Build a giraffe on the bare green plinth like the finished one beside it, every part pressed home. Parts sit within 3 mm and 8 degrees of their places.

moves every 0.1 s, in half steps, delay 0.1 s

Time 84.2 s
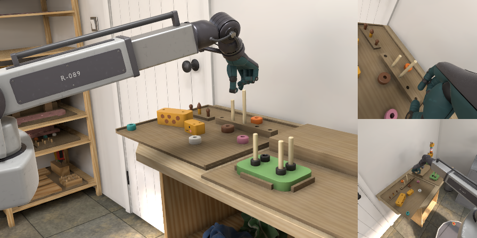C516 R543572557500600499555501584007t517529604i518566605m506536587r492531578l482532570e508525523

R503512625502458500500
R502524613502462500500
R501534596502468500500
R501538574502474500500
R502538551502482500500
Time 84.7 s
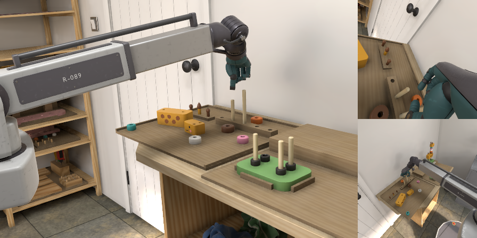C516 R543577591500600499519501598007t517529604i518566605m506536587r492531578l482532570e519529549

R502526529502490500500
R501516516502494500500
hold
R502502500
hold
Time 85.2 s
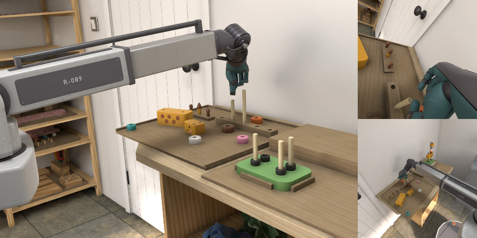C516 R543582597500600500511500599007t517529604i518566605m506536587r492531578l482532570e523534556

hold
hold
hold
R501498496
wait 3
R502510498
R502522498
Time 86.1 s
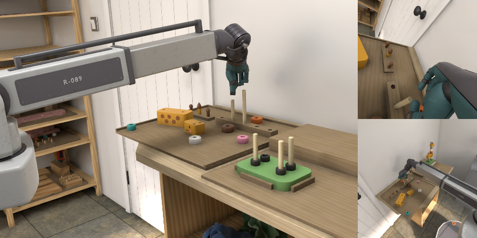C516 R543582597500600500511500599007t517529604i518566605m506536587r492531578l482532570e523534556

R502528498
R500530498
R500528498
R500522498
R502516498
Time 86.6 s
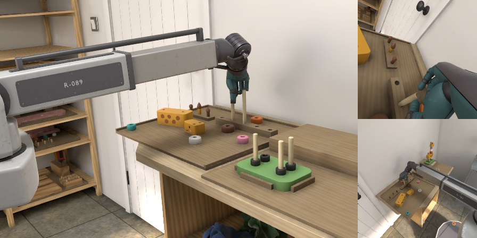C516 R543590597500600500511500599007t517529604i518566605m506536587r492531578l482532570e523540555

R502510498
hold
R500502498
hold
hold
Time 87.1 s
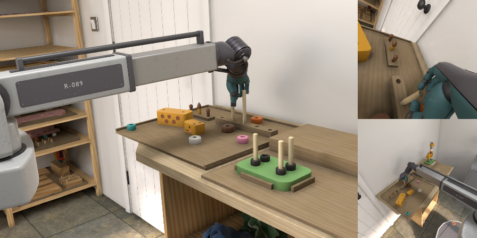C516 R543592597500600500511500599007t517529604i518566605m506536587r492531578l482532570e523542555

R500498500
Rt500502500i500498500
Rt500505500i500495500
Ri500495499
Rt500504500i500495499
Ri501495499
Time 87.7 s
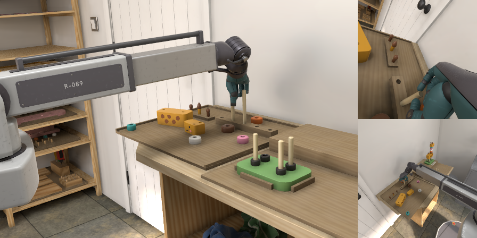C516 R543591597500600500511500599002t517532604i518562605m506536587r492531578l482532570e523542556

Rt500502500i501495499
Rt500502500i501495499
Rt500500499i500499499
Rt501502498i501497498m500499497r500499496l501500498
Rt501504497m500498496l502499496
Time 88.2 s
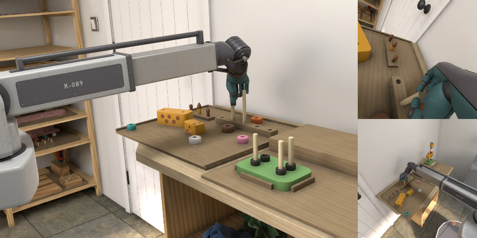C516 R543591597500600500511500599000t517534605i519558604m506536587r492531578l482532570e523542555

Rt501505497i501495497m500498496r500499496
Rm500498496r500499496l502499496
Rt500504498i500494497m500498496r500499496l501499496
Rm500499496r500499496l501499496
Rm500499496r500499496l501499496
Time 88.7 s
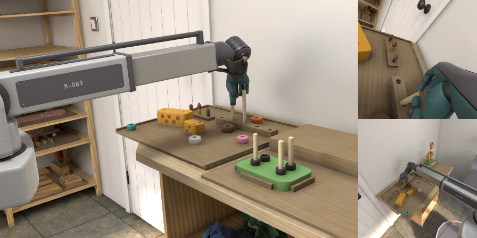C516 R543592597500600500511500599000t518536604i519558604m506533581r492530573l483531564e523542555

Ri501494497m500499496r500499496l501500497
R500490498m500499496r500499496l500500497
R500478498m500499496r500499496
R500460498m500500496r500500496l500501498
R503442495500502500500
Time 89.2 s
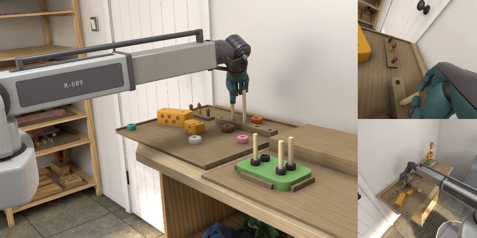C516 R543589597500600500511500599000t518536604i519558604m507532575r492528568l483530559e522540555

R503420484500506500500
R504406472500510500500m500501497r499500497
R504398462500516500500
R504396450500522500500
R507418426500530500500
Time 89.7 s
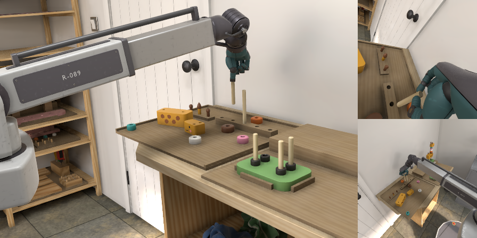C516 R543568592500600500519500598000t518536604i519558604m507533571r492528565l483531557e521522551

R509450404500540500500
R510484390500548500500
R511506384500550500500
R512520380500552500500
R510526380500552500500
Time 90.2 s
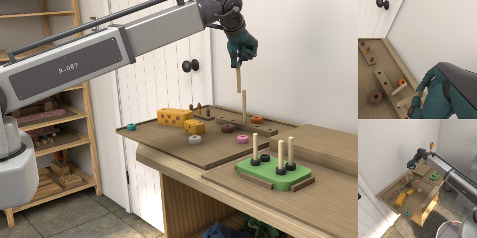C516 R545556567500600501554499584000t518536604i519558604m507533570r492528565l483531557e512513531

R510528380498550500500
R512530382498550502500
R511532384498552500500
R511534384498552500500
R511538384498550500500
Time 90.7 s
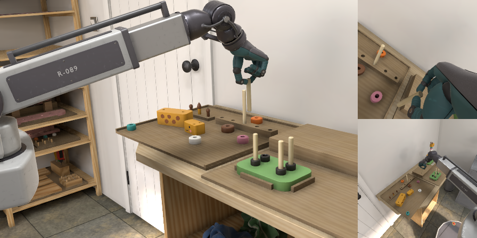C516 R548563535500600501587499550000t518536604i519558604m507533570r492528565l483531557e502519510

R511540386498548500500
R509538394498546500500
R508538408498540500500
R508538430498530502500
R506536452498522502500
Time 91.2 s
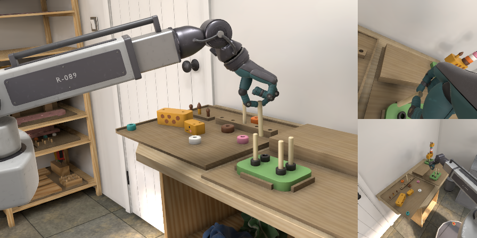C516 R550572508501600501599499513000t518536604i519558604m507533570r492528565l483531557e498527495

R504528472498514500500
R503518486
R503508495498502500500
hold
hold
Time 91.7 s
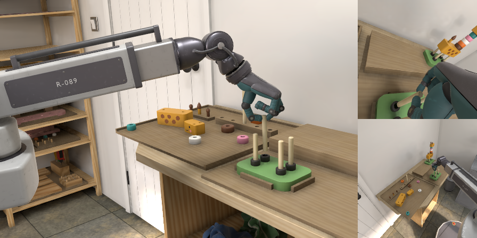C516 R550579499501600500600499498000t518536604i519558604m507533570r492528565l483531557e498532492

hold
hold
R502502500
R502502502
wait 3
R500502500
R500506500t499503498i501494496
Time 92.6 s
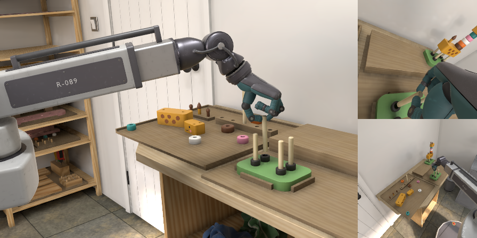C516 R550579499501600500600499498000t518536604i519558604m507533570r492528565l483531557e498532492

R500508500
R500510500
R502510500
R502512500
R502512500
